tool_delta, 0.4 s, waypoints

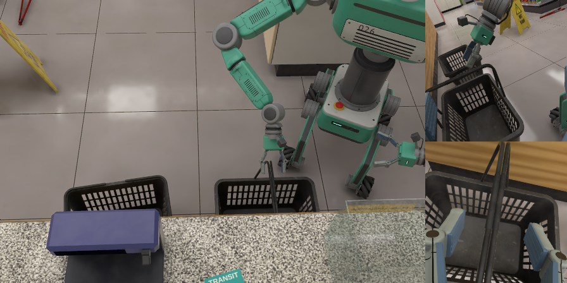R 259 1438 807, 3 66 -75, -100 0 -4, 64. L 610 1316 832, -94 15 29, 30 5 95, 116. Base. Camera 1888, 2 84 54, 100 -2 0

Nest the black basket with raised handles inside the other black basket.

R498499568500500500500 L500500500500500500500
